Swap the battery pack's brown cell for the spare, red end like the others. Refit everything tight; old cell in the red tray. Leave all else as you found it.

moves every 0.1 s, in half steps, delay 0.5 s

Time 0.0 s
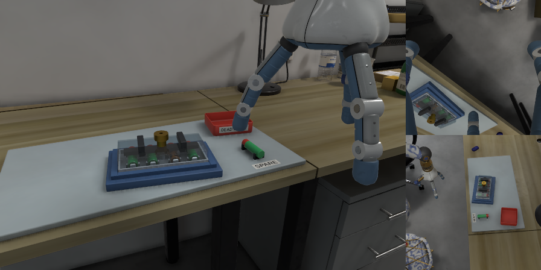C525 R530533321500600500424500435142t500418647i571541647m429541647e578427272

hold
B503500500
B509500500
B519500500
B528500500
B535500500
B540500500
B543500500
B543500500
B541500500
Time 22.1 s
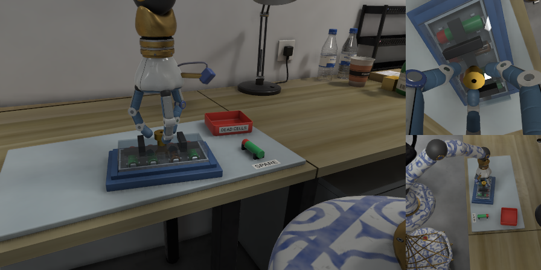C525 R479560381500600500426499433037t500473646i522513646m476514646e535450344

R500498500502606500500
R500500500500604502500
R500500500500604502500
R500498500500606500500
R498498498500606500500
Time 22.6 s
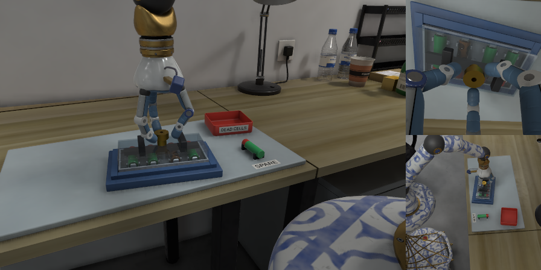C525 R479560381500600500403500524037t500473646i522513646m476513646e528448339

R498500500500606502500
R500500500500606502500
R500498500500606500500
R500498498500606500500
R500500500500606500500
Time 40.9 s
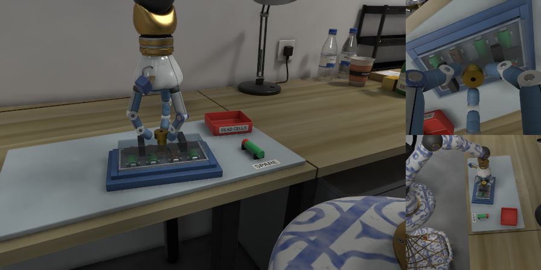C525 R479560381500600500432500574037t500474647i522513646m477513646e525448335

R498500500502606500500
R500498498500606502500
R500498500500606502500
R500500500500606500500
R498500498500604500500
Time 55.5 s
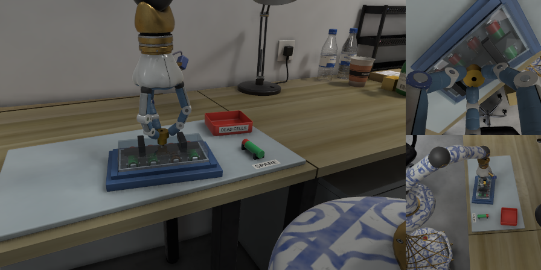C525 R479558381500600500557500418024t500481645i518510645m482509645e543454352

Rm506497497
R500498500
hold
hold
hold
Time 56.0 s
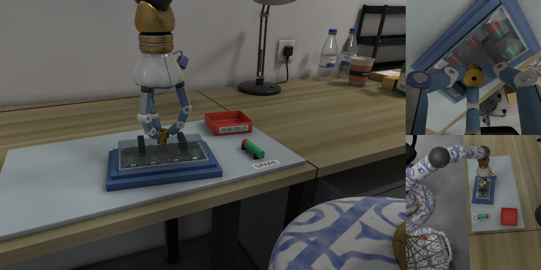C525 R479558381500600500557500418024t500481645i519510646m482509645e543454352

R500500500t500502499i496498499m503499499
R500502500t500501500i499500500m500500501
R500504500t500499500i501501500m499500500
R502504500t500498500i502501500m499501500
R502504500
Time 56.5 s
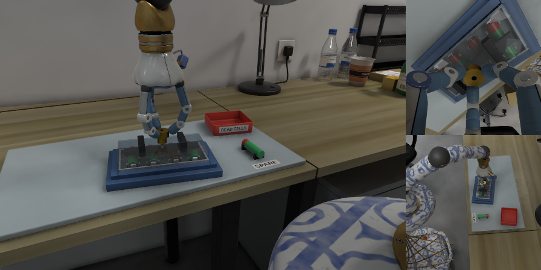C525 R479558381500600500557500418024t500480645i519510646m483509645e543454352

R502504500i501500500
hold
R500502500
hold
Rm500500499
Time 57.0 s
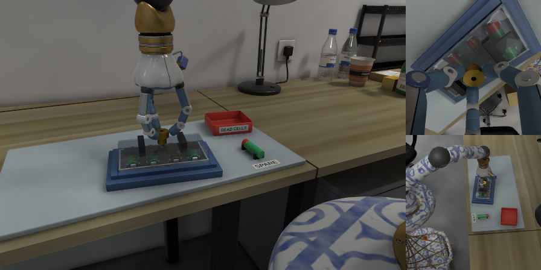C525 R479559381500600500557500418029t500478645i521511646m481510645e543454352

Rt500500501i498500501m498502501
Rt500506501i494498500
Rt500500501i499501500m499501501
Rt500503498i494497497m507497498
Rt500506496i491494495m512493495
Rt500509496i488493494m513493494
Rt500506498i492496497m508495497
hold
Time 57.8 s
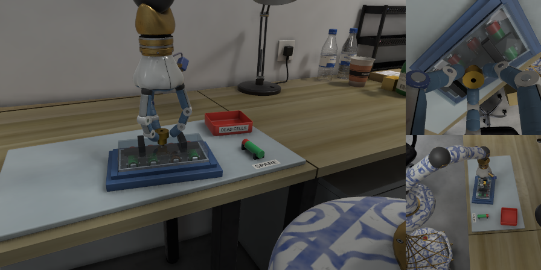C525 R479559381500600500557500418027t500480646i518511647m479512646e543455352

hold
Ri492496496
hold
hold
R500494500
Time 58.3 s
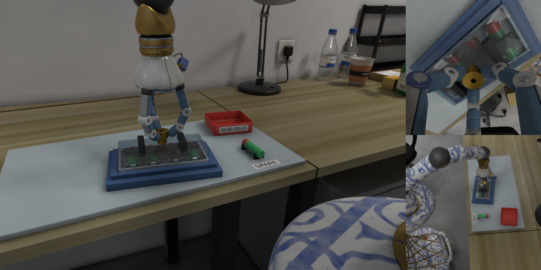C525 R479559381500600500557500418024t500480645i517510645m482510645e543455352

R500492500
R500494500
hold
hold
R496480500500504500500
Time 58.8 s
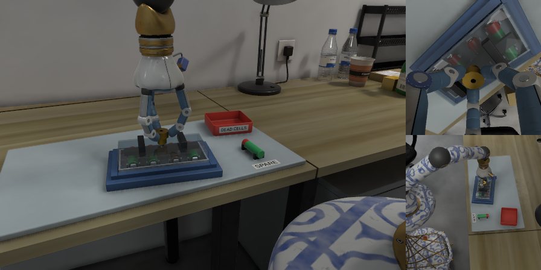C525 R479559381500600500557500418024t500480646i517510645m482510646e543455352

R486464496500510500500
R451470490500528500500
R413490484500548500500t500507497i491495496m510494495
R388514478500566500500t500508497i490494495m512493494
R380530478502576500500t500509496i488493494m513492493
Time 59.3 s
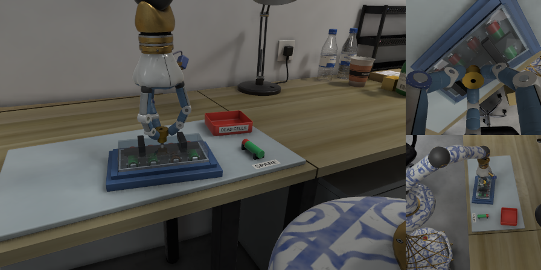C525 R479557381500600500556500417024t500480646i517510645m482510646e543454351

R386548478502580500500
R400560480502576500500m512493494
R431566488502560502500
R463564493502542502500
R486548498502520502500
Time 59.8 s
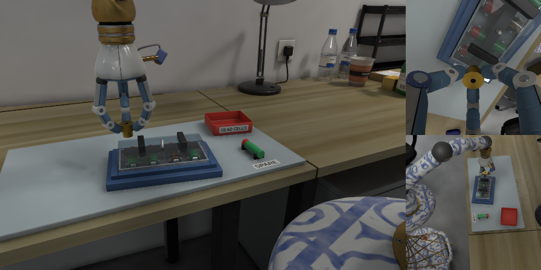C525 R457556377500600500512500401024t500480646i517509645m482510645e525460349

R498528500502506502500
R502512502
Rt500505498i493496497m508495496
hold
hold
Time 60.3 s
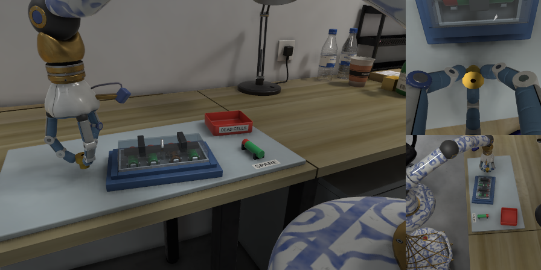C525 R441572374501600500466500406023t500480646i517509645m482510645e509474347

Rt500503499i496498499m504498499
Rt500501500i499500500m500500501
Rt500499500i500501500m499500500
Rt500499500i501501500m499501500
Rt500498499i502501499m498501499
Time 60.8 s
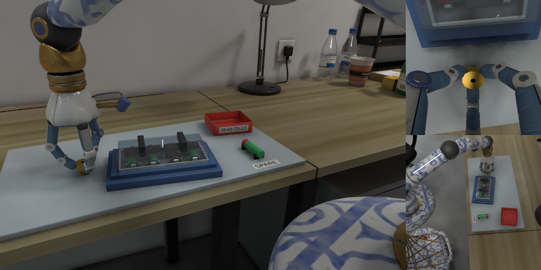C525 R441574374500600500466500406025t500480646i518509646m482510646e509475347

Rt500498499
Rt500498500m498501500
Rt500498501i502502501
R500490500t500497501i502502501m498501501
R500474500i502502501m498501501
R508452501i502501501m498501501
R526430503498498500500
R553426508498496500500
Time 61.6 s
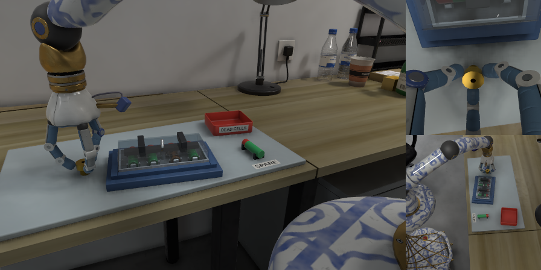C525 R441574374500600500466500406031t500476646i520511645m479511646e509475347

R585440514500494500500i501501500m500501500
R601460516500494498500
R603474516498492498500
R587484514e564462504
R563490510498496500500
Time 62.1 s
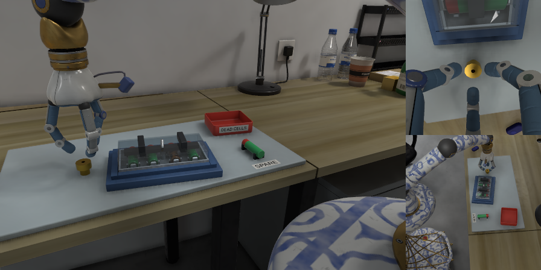C525 R446560375500600500467500406036t500474646i522513647m477513647e515465346

R537494507500496500500
R514498502500498498500
hold
R500500500
hold
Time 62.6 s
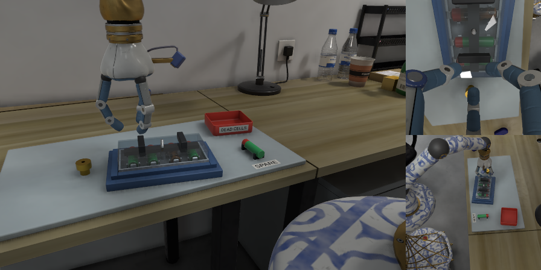C525 R469553379499600500472500404037t500474646i523513647m477513647e533452346

hold
Rt500504502i497498501m498501500
hold
Ri497498501
Rt500505500i497498501
Rt500507500i497498501
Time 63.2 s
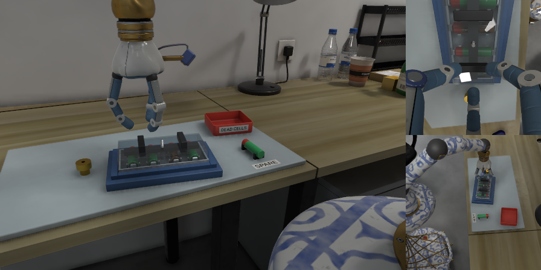C525 R471553379500600500473500404037t500474646i523513647m477513647e534451345

Rt500507499i497498501
Rt500508499i496498500
Ri495497499
Rt500503499i494497499
Ri494497498
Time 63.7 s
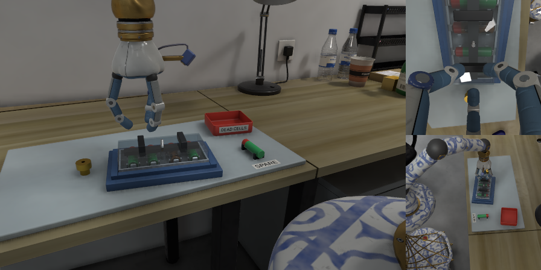C525 R471553379500600500473500404031t500481648i519511648m476514647e534451345

hold
hold
R502516500
R504532500
R504538500
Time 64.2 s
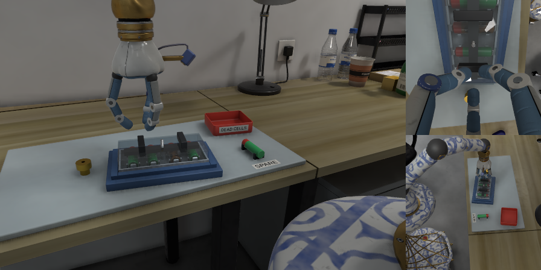C525 R471553379500600500473500404021t500488647i513507648m476514647e534451345

R502532500
R500520500
hold
hold
hold
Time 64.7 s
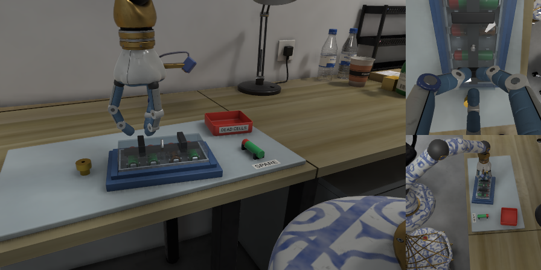C525 R472558379500600500473500404019t500488647i511506647m476514647e533453347

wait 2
R500504500
R500508500
R500510500
R500510500
R500512500
R500510500
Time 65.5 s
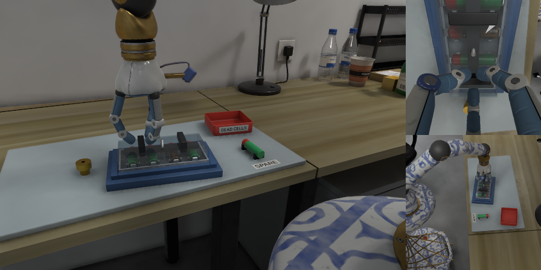C525 R472561379500600500473500404019t500488647i511506647m476514647e532454348

R500500500
Ri499499500
hold
hold
hold
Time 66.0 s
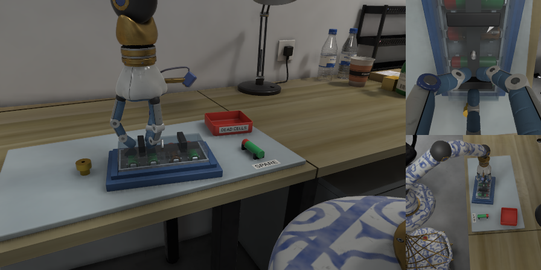C525 R472564379500600500473500404019t500488647i511506646m476514646e532455348

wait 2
Rt500505500i496498500m504497500
R500498500
R498498500t500505500i496498500
Rt500504500i496498500m504498500
Rm504498500
Rt500502499m504498500
Rt500508496i490494494m508495496
Rt500513492i484490488m515491492
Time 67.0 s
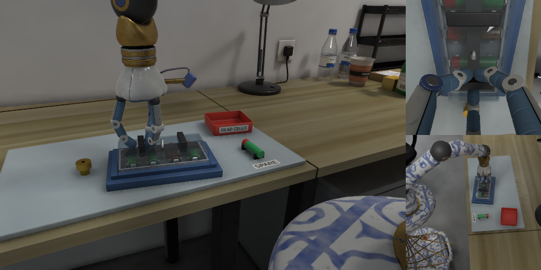C525 R472563379500600500473500404011t500492647i507504647m479512647e532455348

R500500500t500515491i482489486m517490490
Ri482489487
R500496500t500514492
R500482498m516491492
R500464498
R500442500
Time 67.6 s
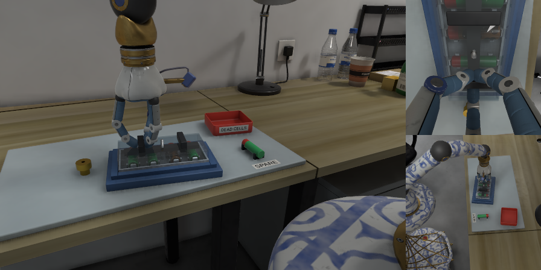C525 R471563379500600500473500404006t500494646i505504647m482510646e532455348

R501428508
R501442540t500515492i481488487m517490491
R503472577t500517490i479487484m519489489
R502514601t500518489i477486482m522488488
R504544605t500519488i476485481m523487487
R504562603
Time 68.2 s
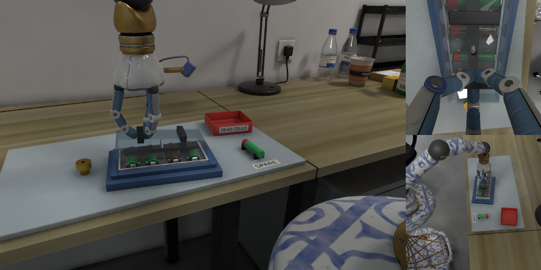C525 R471555379500600500473500404006t500495646i505504647m482510646e534451345

R503570593
R503568563
R502560534
R501542512
R500526504
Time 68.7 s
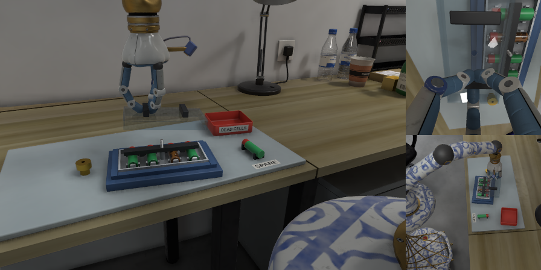C525 R472555401500600499473499404005t500495646i505504647m482510646e531466357

R500512500
hold
hold
hold
Rt500516490i480487484m520489488
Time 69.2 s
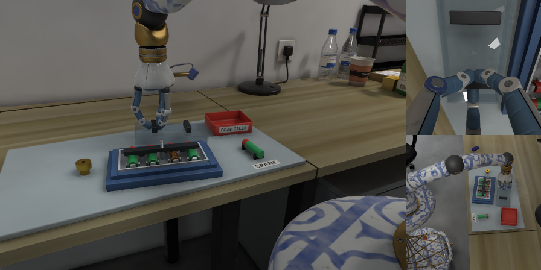C525 R472569413500600499473499404005t500495646i505504647m482510646e528478362

R500498500t500502496i494495493m511494495
R500496500t500486500i510505499m500500499
R500492500t500481500i516509500m496503501
R500480498t500481501i515510501
R500468496500502500500i512508501m496503501
R504460484500516500500t500497500i505503500m498501500
R506460468500534500500i502501500
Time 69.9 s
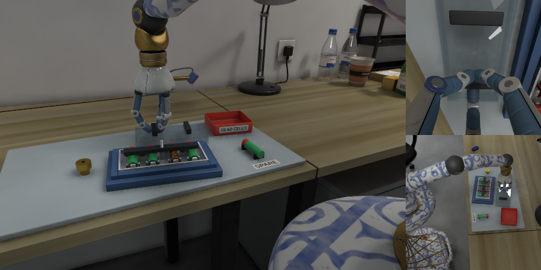C525 R472570413500600500473500404007t500493646i506503646m482510646e528478362

R509468455500558500500
R510480447500578500500
R513488445500588500500
R513490443500590500500m501500500
R511492443498590502500
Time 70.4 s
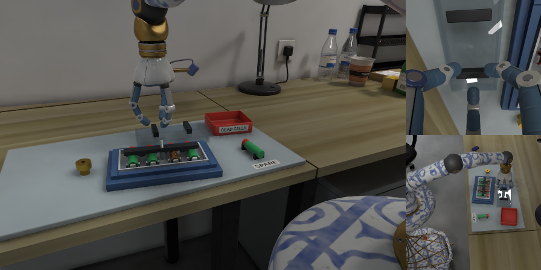C525 R473563411500600500465500406036t500474646i522513646m478513646e530471359

R511494443498592502500
R513494443500590500500
R513494443500584500500
R510494451498564500500
R507496463498542500500
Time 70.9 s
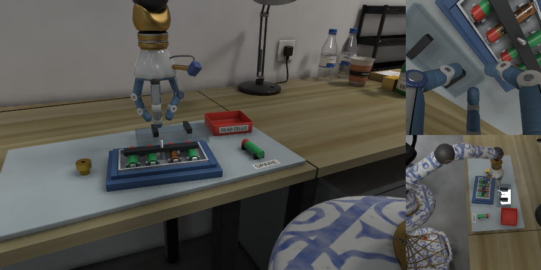C525 R476559397500600501412500453035t500475646i522513646m478513646e530456348

R504498480498520500500
R503500492
R500500500500500500500
hold
hold
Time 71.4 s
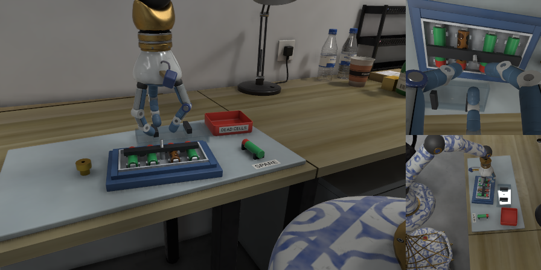C525 R479558383500600500402500522034t500475646i522513646m479513646e529448338

Rt500508501i495497501m494503500
Rt500506502
Rt500507501i495497501
Rt500509499i495497500
Ri494497500
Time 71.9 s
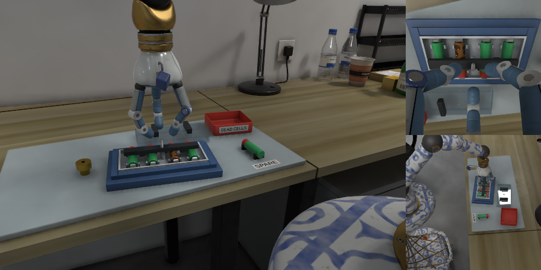C525 R479558381500600500404500527034t500475646i522513646m479513646e529447337

Rt500505499i494496499
Ri495497499
hold
hold
R503512490
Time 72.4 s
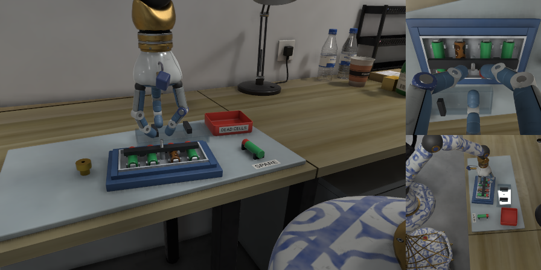C525 R479558381500600500404500527026t500487647i515509647m473516646e529447337

R506526483
R506534485
R503536490
R503534494
R500526498
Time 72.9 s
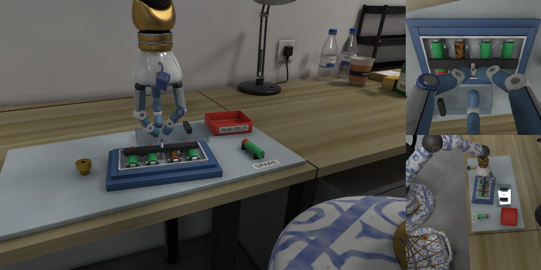C525 R479559380500600500404500527021t500488647i511506646m473516646e529447337

hold
R500504500
hold
hold
Rt500502500i498499500m502499500
